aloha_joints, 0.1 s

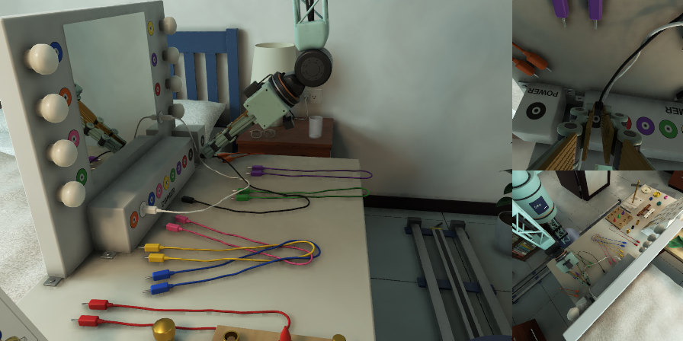R joints 12 67 119 -11 -56 -2, 890 -134 82, 77 -1 -64, 1 100 0, 12. Torso joints 327. Camera 585 869 479, 17 -90 -41, -98 -17 -2
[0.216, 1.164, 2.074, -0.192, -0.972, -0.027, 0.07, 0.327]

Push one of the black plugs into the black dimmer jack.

[0.215, 1.164, 2.065, -0.192, -0.963, -0.025, 0.00, 0.327]
